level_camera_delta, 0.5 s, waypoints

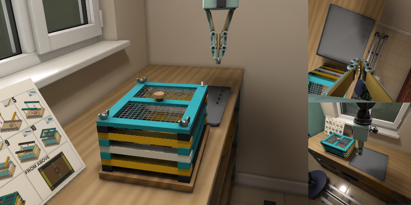R 226 246 1087, 0 100 2, 99 0 -14, 2. Base. Camera 492, -2 37 93, 100 5 0

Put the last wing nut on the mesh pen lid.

R425501407497468500498
